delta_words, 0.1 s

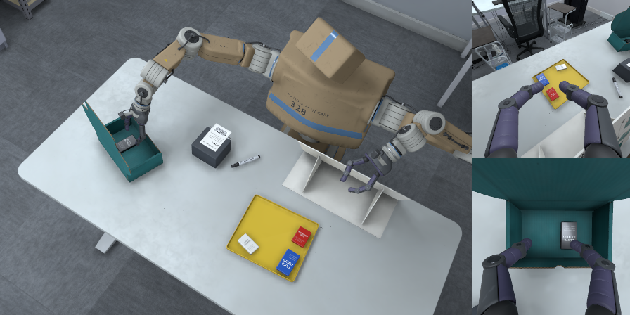R -317 1469 993, -31 93 -22, -58 0 82, 62, tips 0 -40 146, 0 39 147. L 426 1269 696, -72 57 -39, -47 0 88, 25, tips 0 21 146, 0 -20 146. Base. Camera 1602, 5 85 52, 100 -5 0

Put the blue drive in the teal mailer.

R right 39 down 2 near 36 cw 1 open 1t500500500i500501500 L right 0 tipaway 0 open 1t500501500i500500500 B500500500
